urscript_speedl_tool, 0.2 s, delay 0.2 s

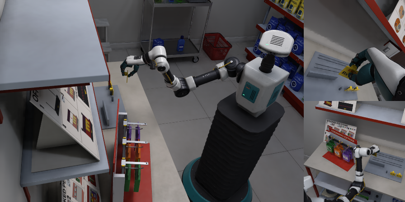R -56 905 1287, -37 93 4, -93 -37 4, 15, tips 15 29 124, 24 60 125, 6 58 125, -10 43 56, -22 42 51. Base. Camera 1226, 6 65 76, 100 -10 0

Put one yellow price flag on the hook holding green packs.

speedl(in_tool([0.000, 0.000, 0.000, 0.00, 0.00, 0.00]), a=5)
rq_move(255)
set_thumb([0.000, 0.000, 0.000])
set_index([0.000, 0.000, 0.000])
set_middle([0.000, 0.000, 0.000])
set_ring([0.000, 0.000, 0.000])
set_little([0.000, 0.000, 0.000])
set_base([0.018, 0.025, 0.57])
